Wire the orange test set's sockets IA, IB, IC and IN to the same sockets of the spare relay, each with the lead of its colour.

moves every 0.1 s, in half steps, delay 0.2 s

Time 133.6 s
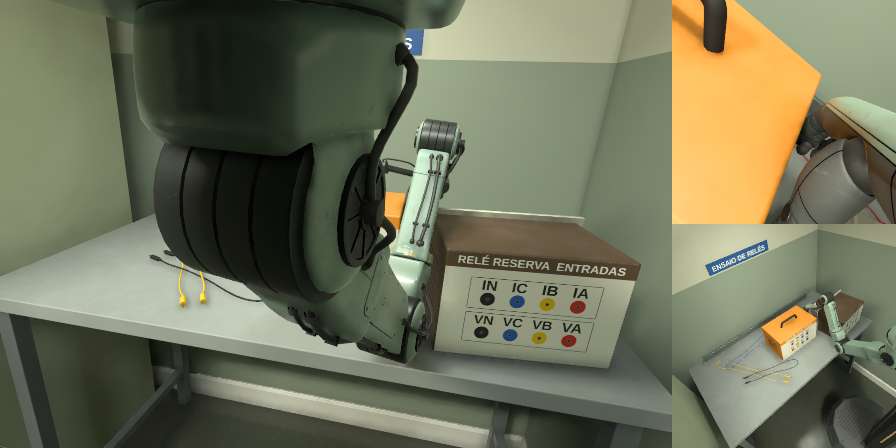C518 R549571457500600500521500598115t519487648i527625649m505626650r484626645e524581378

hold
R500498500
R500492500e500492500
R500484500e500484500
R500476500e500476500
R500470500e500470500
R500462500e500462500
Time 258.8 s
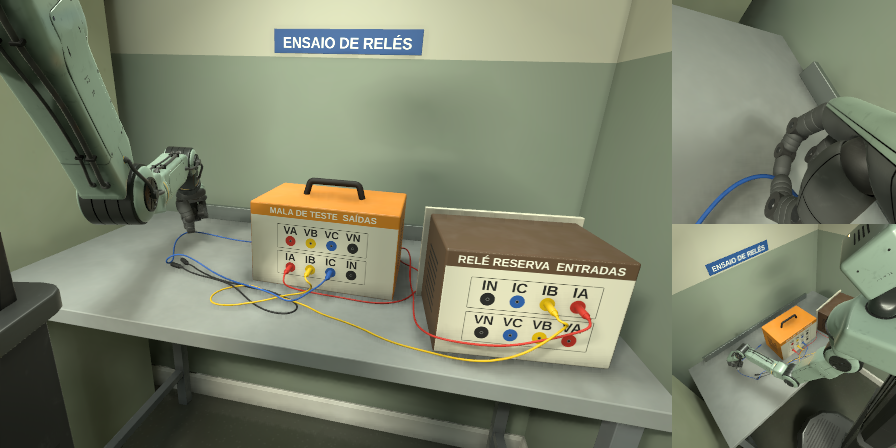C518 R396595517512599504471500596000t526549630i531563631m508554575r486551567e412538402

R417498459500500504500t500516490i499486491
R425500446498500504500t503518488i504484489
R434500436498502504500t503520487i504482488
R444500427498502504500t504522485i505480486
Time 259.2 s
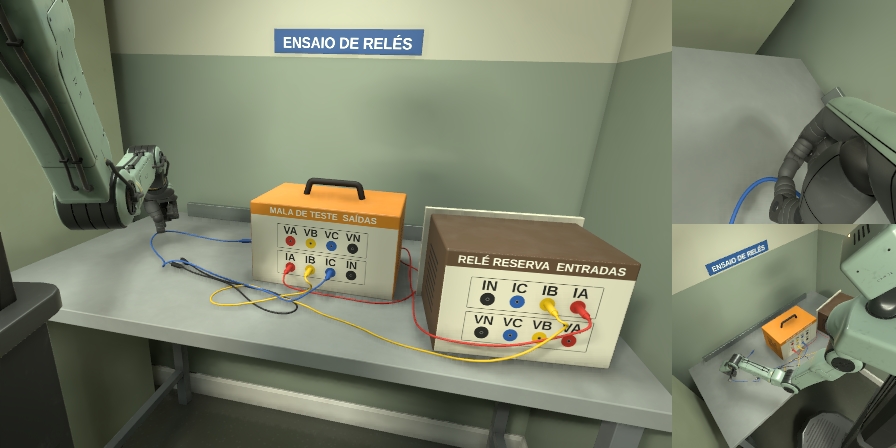C518 R377594511509600503473499596000t522549630i525564631m508554575r486551567e405540398

R451504419498502504500t504523484i505479485
R461504414
R469506412498500504500
R477508409
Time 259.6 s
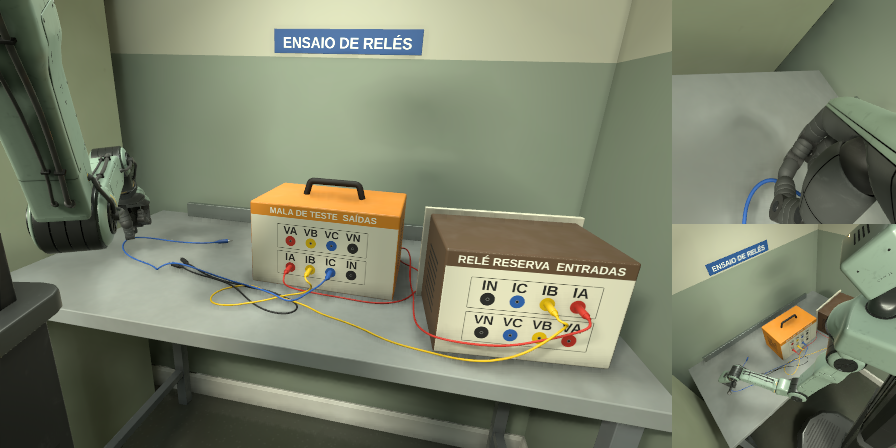C518 R363595495507600503474499597000t522549630i525564631m508554575r486551567e403545385

R482510407498502504500
R488510409
R492514406496502502500
R494516406496502504500
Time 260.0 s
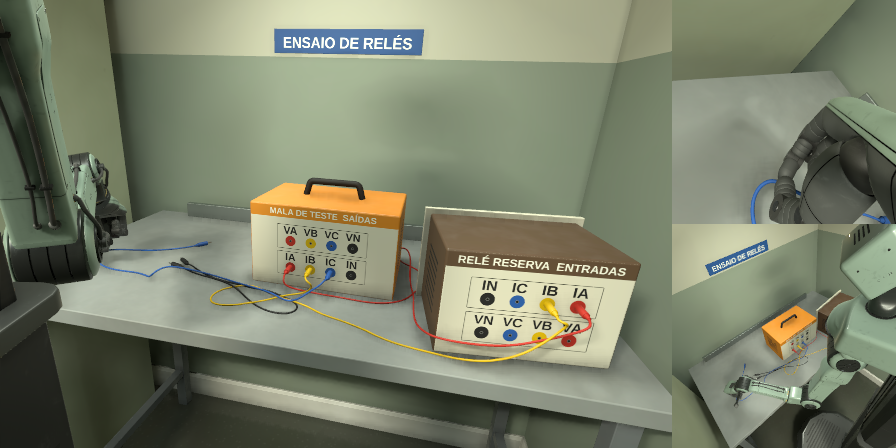C518 R357596475504600503475499597000t522549630i525564631m508554575r486551567e406551369

R498518408
R501520414498500502500
R502520428498500502500
R501516442496502504500
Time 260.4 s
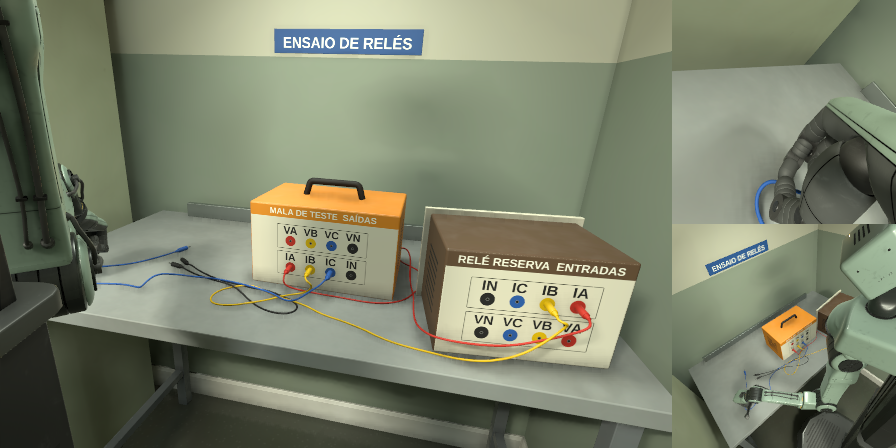C518 R356599454502600502476499597000t522549630i525564631m508554575r486551567e413553354

R501512458t504522485i505481486
R500508474t503518489i504484490m500500499r500501499
Rt502514492i503488493m500501498
Rt502512493i502489494m500500499
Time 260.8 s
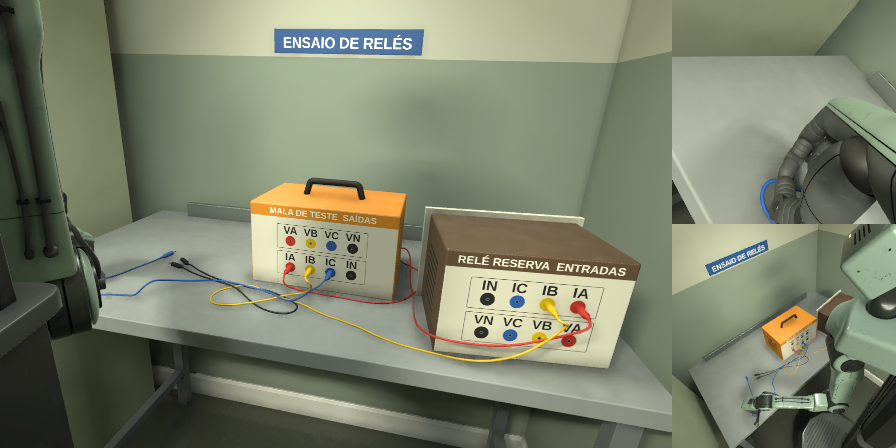C518 R356603441500600501477499597000t522549630i525564631m508554575r486551567e420553344

Rr500500501
Rm500499501
Rt502510493i502491494m500499502r500499502
Rt501501496i501500497m500499507r500498505
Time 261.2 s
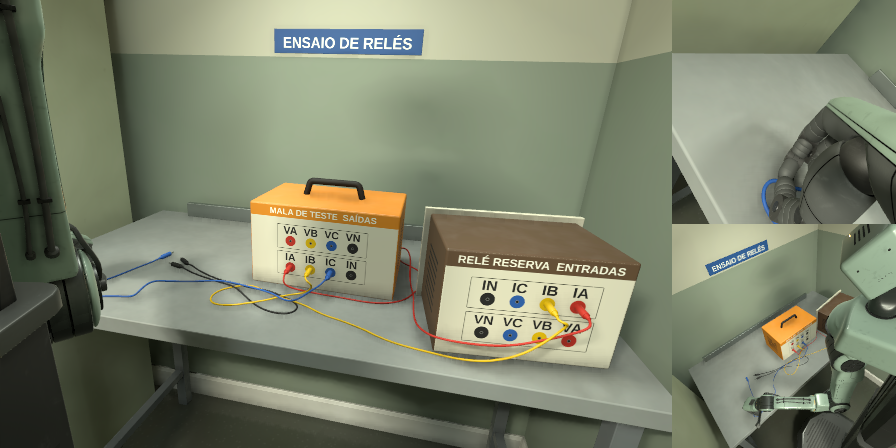C518 R356603439500600500477500597000t522549631i525564632m508554574r486552566e421553344

Rt500490498i499510499m500498510r500498508
Rt500487499i498513500m500497509r500497511
Rt500487501i498513501m500500509
Rt500493500i499506500r500499505
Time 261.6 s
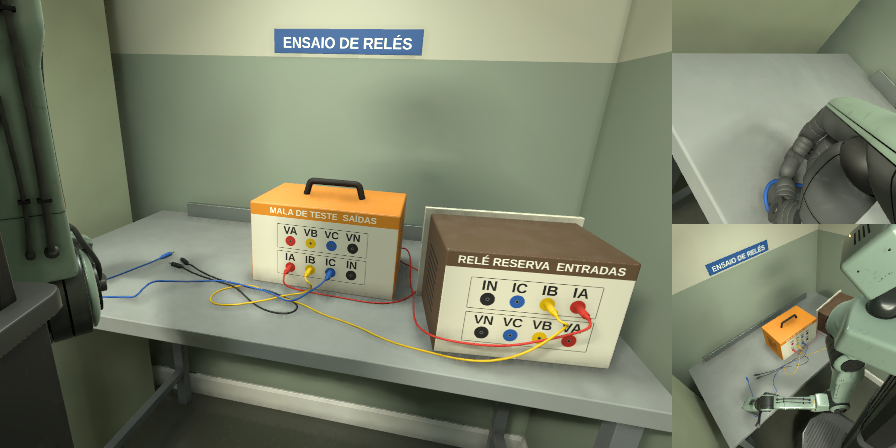C518 R356603439500600500477500597000t522545628i525569630m508552583r486550573e421553344

Rt500498500i500501500
hold
R500494500
R500484500
